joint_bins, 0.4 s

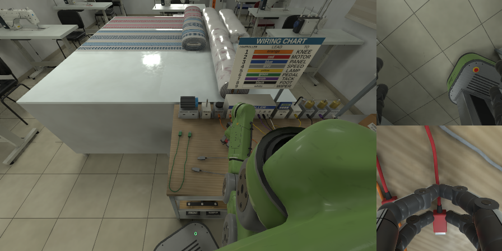R joints 43 -20 65 65 128 140 -9, 372 -461 29, 3 0 -100, -5 100 0, 0, tips 19 -4 146, 18 4 146, -18 14 146, -18 -13 146. L joints 54 -19 57 75 61 -150 120, 299 499 26, 0 0 -100, 38 -93 0, 126, tips 18 74 147, 18 -74 147, -18 -74 147, -18 74 147. Torso joints 723. Base. Head -30 50. Camera 99 -39 715, 56 -32 -76, -50 -87 0

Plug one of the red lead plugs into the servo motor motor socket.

105 139 142 115 103 158 149 0 128 128 128 128 128 128 128 128 128 128 128 128 128 128 128 128 128 128 128 255 128 128 128 128 128 128 128 128 128 128 128 128 128 128 128 128 128 128
